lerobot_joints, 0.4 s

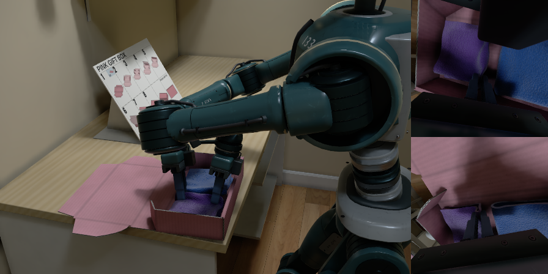R joints 60 12 -81 81 -103 79 59, 413 43 832, -19 24 -95, 8 -96 -26, 8. L joints 76 8 -111 108 65 -91 109, 322 32 833, 14 27 -95, 9 -96 -26, 9. Torso joints 428. Base. Camera 42 874 1441, 31 -84 -44, -94 -33 -2
{"right_j1.pos": 60.3, "right_j2.pos": 12.2, "right_j3.pos": -80.9, "right_j4.pos": 80.5, "right_j5.pos": -102.8, "right_j6.pos": 79.1, "right_j7.pos": 58.5, "right_grip.pos": 8, "left_j1.pos": 76.4, "left_j2.pos": 8.4, "left_j3.pos": -110.7, "left_j4.pos": 108.0, "left_j5.pos": 65.5, "left_j6.pos": -91.0, "left_j7.pos": 109.5, "left_grip.pos": 8, "t1.pos": 428.1, "forward.pos": 0.0, "left.pos": 0.0, "turn_left.pos": 0.0}

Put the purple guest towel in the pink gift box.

{"right_j1.pos": 60.3, "right_j2.pos": 13.0, "right_j3.pos": -80.7, "right_j4.pos": 81.3, "right_j5.pos": -102.6, "right_j6.pos": 79.3, "right_j7.pos": 58.4, "right_grip.pos": 26, "left_j1.pos": 76.2, "left_j2.pos": 7.5, "left_j3.pos": -110.4, "left_j4.pos": 107.1, "left_j5.pos": 65.7, "left_j6.pos": -91.2, "left_j7.pos": 109.3, "left_grip.pos": 10, "t1.pos": 428.0, "forward.pos": 0.0, "left.pos": 0.0, "turn_left.pos": 0.0}
